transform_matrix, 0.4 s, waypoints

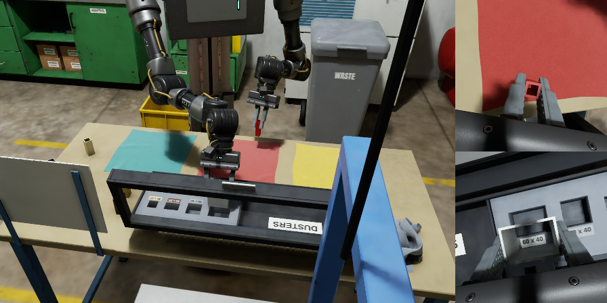R 671 -101 114, 39 -15 -91, -35 -94 0, 60. L 335 113 108, 33 -26 -91, -62 -79 0, 15. Base. Camera 1501 -243 884, -79 16 -60, 20 98 0
right matrix: 0.850 -0.349 0.393 0.671 -0.315 -0.937 -0.150 -0.101 0.421 0.003 -0.907 0.114; gripper: 0.060
left matrix: 0.713 -0.616 0.335 0.335 -0.558 -0.788 -0.261 0.113 0.424 -0.001 -0.906 0.108; gripper: 0.015
base: 0.000 0.000 0.000

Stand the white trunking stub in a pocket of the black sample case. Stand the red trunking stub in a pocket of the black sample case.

right matrix: 0.850 -0.348 0.395 0.693 -0.314 -0.938 -0.149 -0.104 0.422 0.002 -0.906 0.105; gripper: 0.056
left gripper: 0.012
